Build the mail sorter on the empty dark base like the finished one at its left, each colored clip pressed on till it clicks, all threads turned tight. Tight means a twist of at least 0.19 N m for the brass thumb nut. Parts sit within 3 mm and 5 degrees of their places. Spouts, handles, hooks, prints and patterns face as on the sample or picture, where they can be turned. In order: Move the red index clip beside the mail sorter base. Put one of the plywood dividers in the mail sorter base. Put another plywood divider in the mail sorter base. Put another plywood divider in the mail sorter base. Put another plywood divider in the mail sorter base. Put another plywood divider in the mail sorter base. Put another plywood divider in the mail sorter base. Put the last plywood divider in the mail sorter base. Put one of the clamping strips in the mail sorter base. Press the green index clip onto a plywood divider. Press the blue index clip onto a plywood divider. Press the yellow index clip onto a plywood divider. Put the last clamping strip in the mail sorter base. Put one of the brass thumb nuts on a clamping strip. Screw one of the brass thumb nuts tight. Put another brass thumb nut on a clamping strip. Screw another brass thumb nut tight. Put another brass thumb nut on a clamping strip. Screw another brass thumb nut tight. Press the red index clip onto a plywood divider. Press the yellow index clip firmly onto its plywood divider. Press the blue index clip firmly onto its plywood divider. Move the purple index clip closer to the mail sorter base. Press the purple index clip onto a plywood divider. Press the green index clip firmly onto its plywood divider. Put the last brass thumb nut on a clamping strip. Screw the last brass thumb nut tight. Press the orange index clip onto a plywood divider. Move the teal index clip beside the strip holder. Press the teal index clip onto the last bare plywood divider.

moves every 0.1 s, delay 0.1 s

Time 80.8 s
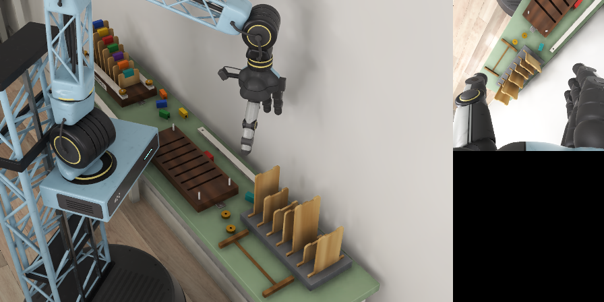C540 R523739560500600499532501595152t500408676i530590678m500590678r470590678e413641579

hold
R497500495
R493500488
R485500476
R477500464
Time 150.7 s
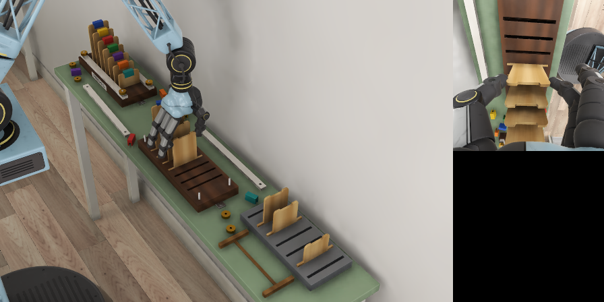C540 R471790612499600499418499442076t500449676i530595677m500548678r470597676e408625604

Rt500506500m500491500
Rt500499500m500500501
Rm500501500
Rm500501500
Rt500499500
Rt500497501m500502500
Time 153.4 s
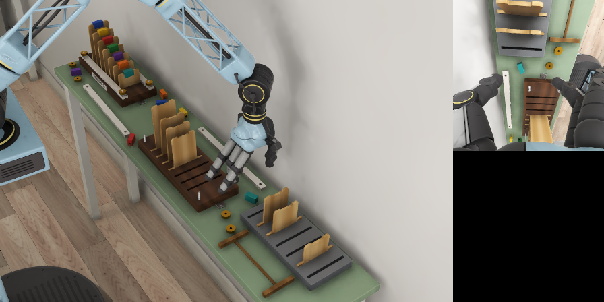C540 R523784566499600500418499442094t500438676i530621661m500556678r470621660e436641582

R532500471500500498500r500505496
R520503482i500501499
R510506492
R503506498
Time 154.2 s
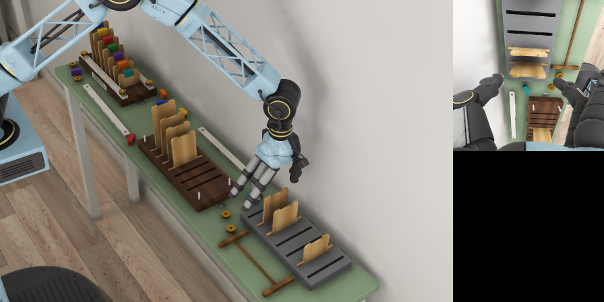C540 R538785554501600500418501442096t500439676i530625657m500559678r470623658e445650575

R500516501t500502500m500498500
R499521501t500506500m500495500e508510495
R499519500t500509500m500491500e507509495
R499511499t500511500m500489500
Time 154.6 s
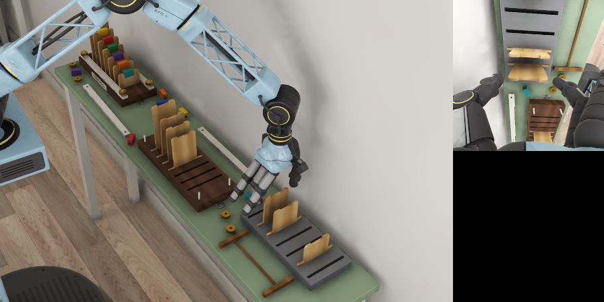C540 R537792554501600500418500442091t500442676i530625657m500556678r470623658e447653574

Rm500488495
R500500501t500499500m500493495
R500500500t500506500i500497502m500490500r500499500
Rt500515498i500494505m500481500r500496503
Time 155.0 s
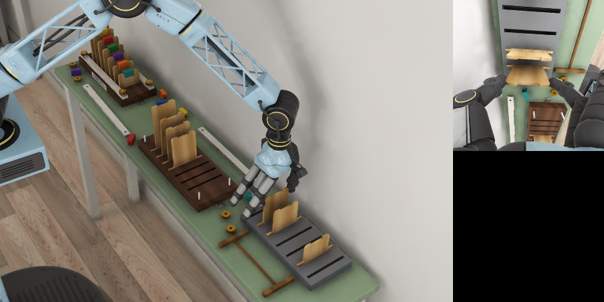C540 R537794554501600500418501442079t500446676i530625657m500548675r470623658e448654574

Rt500522497i500493506m500473498r500492506
R499499500i500492506m500472496r500493506
R499493500t500523497i500492506m500468494r500495504
R499485501t500523497i500492506r500497502
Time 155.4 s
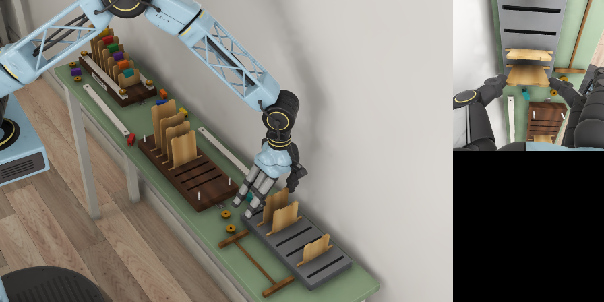C540 R537794554501600500418501442076t500448675i530618663m500548677r470612667e448654574

R494480505i500492505
R486479511i500492505m500467494
R474481520i500492505r500498501
R464483527i500492505r500497502
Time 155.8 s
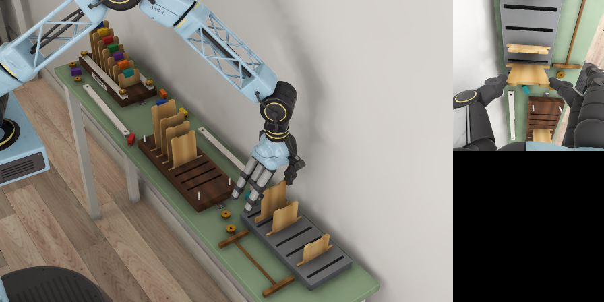C540 R534786557501600500418501442076t500449676i530607670m500548678r470609670e441646577

R457484532500500501500i500492505r500496502
R456484533
R456484533
R457486534i500499500r500496502
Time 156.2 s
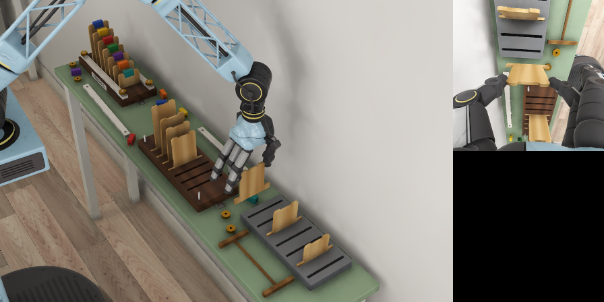C540 R517779570501600500418501442076t500449676i530599675m500548678r470604672e427634584

R457489535r500495503e469477510
R458495535e472480509
R458503535i500498500r500496502e477486512
R459510537
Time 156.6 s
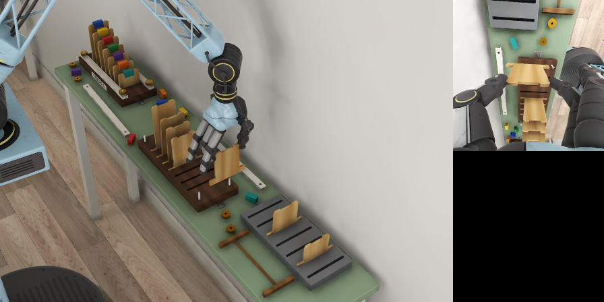C540 R499776584501600500418501442076t500449676i530598675m500548678r470600675e415625589

R460515538i500497501r500499500
R461515536r500499500
R465514532
R471512526r500497501
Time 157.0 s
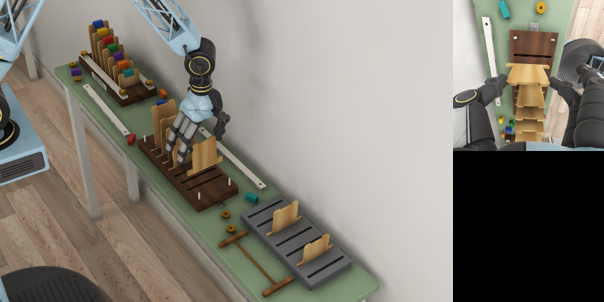C540 R483782599501600500418501442076t500449676i530595676m500548678r470598675e409623596

R482511516
R491509507
R498506502
hold
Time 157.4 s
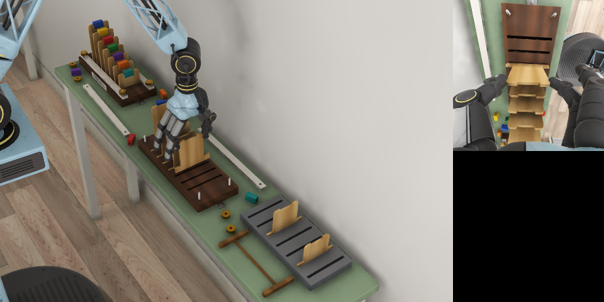C540 R476786605501600500418500442076t500449676i530594676m500548678r470595676e408624599

R500500500501500500500
hold
hold
R501504500499500502500
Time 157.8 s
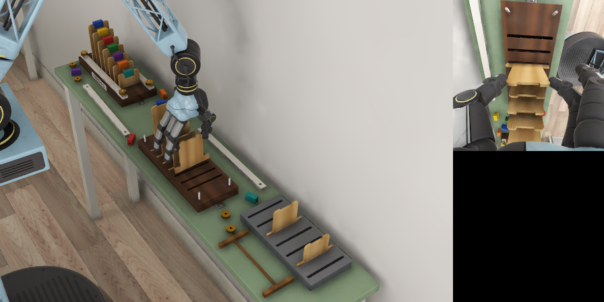C540 R476786605501600501418501442076t500449676i530594676m500548678r470595676e409624598

R502507500497500502500
R502511500498500502500
R500512501
R500514499
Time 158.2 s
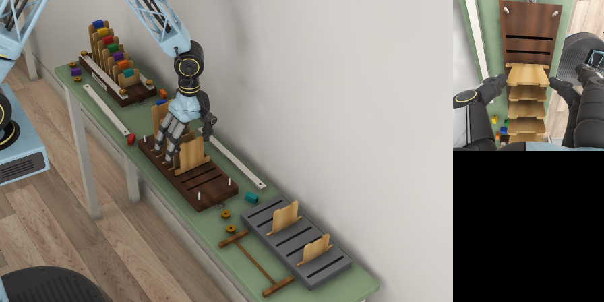C540 R477790605498600498418497442076t500449676i530594676m500548678r470595676e412627601

R500513500
R500508500
hold
hold
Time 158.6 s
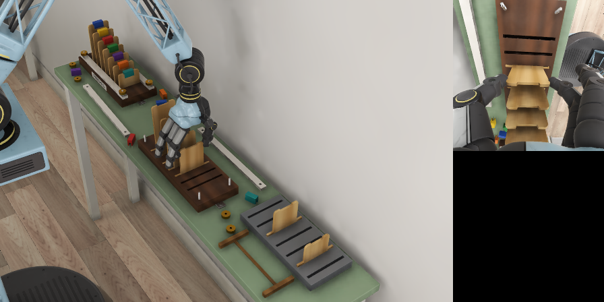C540 R477794605498600498418498442076t500449676i530594676m500548678r470595676e415628602

hold
Rt500517498m500475496
R500501500t500506500m500491500
Rt500499500m500500501
Rm500501500
Rt500499500
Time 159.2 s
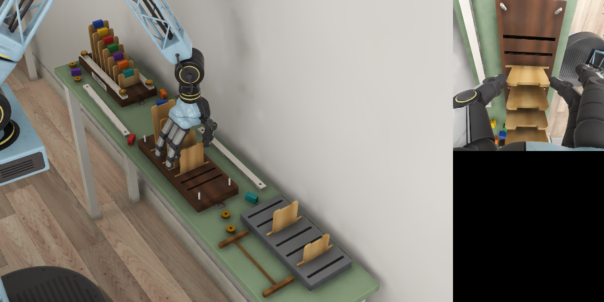C540 R477794605498600499418498442079t500447676i530594676m500550678r470595676e415629602

Rm500500499
Rt500497501m500502500
Rt500490501i500510495m500506500r500510495
Rt500484500i500517491m500511500r500519489
Ri500517491m500510500r500520488
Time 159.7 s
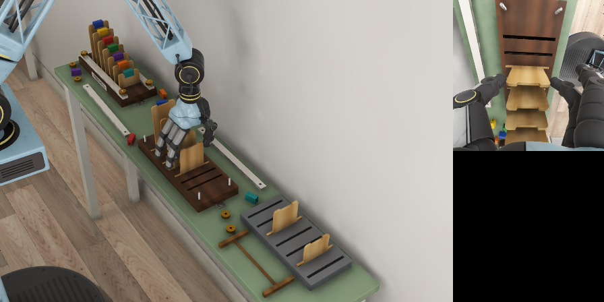C540 R477794605498600499418498442088t500442677i530599674m500554678r470599674e415629602

R500498500t500489499i500516489m500508500r500518488
R500493500t500493499i500515489m500506500r500512491
R501488499r500508493
R507487494t500499500i500508494m500502500r500505496
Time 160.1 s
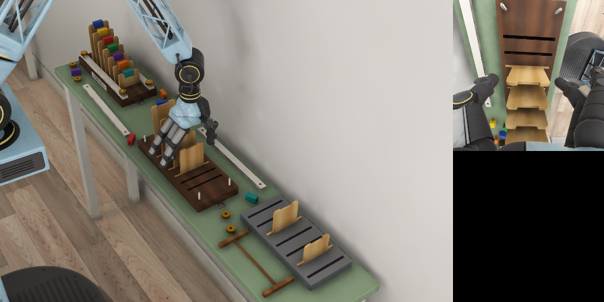C540 R477793605498600499418498442111t500429676i530617663m500563678r470619662e414628602

R515490487t500501500
R526494477t500502500e512503486
R534497469t500505500m500498500e519507482
R539499464500500499500t500507500m500495500
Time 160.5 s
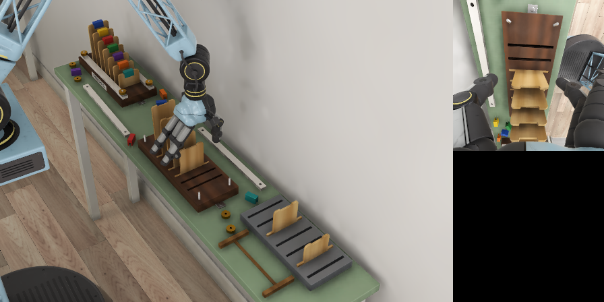C540 R484789598498600498419498442112t500429676i530624658m500565678r470625657e417628596

R540500464
R540499464m500496500
R541499464
R541499463501500499500t500502500
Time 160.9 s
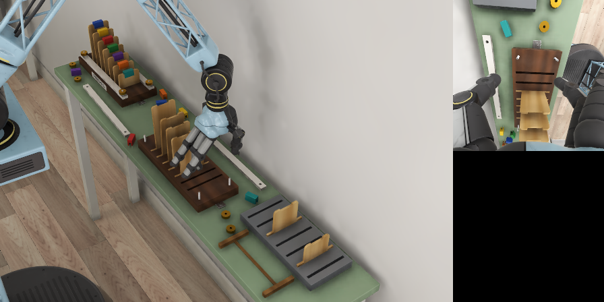C540 R501788584499600498419498442102t500435676i530624658m500560678r470624657e426634590

R540500464t500503500m500499500
R540499464t500504500e522517478
R541499465m500492500e522518478
R541499464500501499500t500501500m500499500
